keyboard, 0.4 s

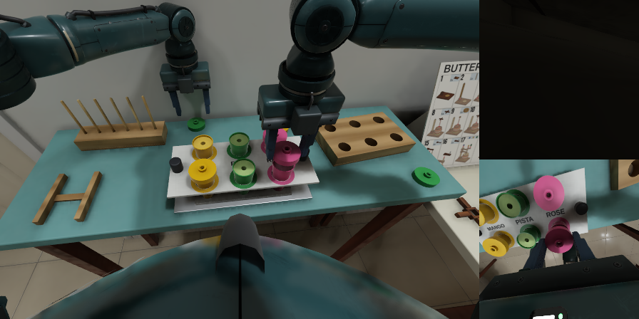R 85 281 258, 0 100 -1, 99 0 12, 51. L -128 356 479, 0 100 -1, 99 0 12, 68. Base. Head 0 50. Camera 418, 0 77 64, 100 0 0

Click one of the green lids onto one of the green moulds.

R> x9 L> d1 f18 w1
